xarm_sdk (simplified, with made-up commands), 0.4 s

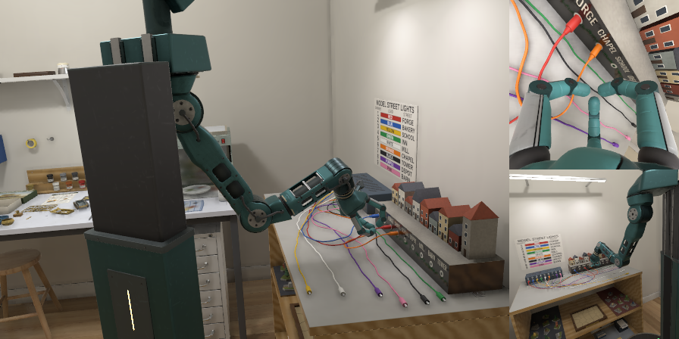R 446 -409 70, 22 -59 -78, -68 -66 31, 14, tips 0 -16 136, 13 8 136, -13 8 136. Base. Camera -766 -664 572, 85 47 -24, 47 -88 -7
arm.set_servo_cartesian([445.8, -409.2, 70.0, 158.6, -33.2, -33.9])
arm.set_gripper_position(81)
arm.move_thumb(0.0, -15.6, 136.3)
arm.move_index(13.2, 7.6, 136.5)
arm.move_middle(-13.1, 7.6, 136.4)
base.move(0.0, 0.0, 0.0)

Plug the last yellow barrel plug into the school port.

arm.set_servo_cartesian([359.8, -368.6, 70.0, 159.4, -32.7, -58.7])
arm.move_thumb(0.0, -15.3, 136.5)
arm.move_index(13.1, 7.2, 136.3)
arm.move_middle(-13.5, 7.7, 136.1)
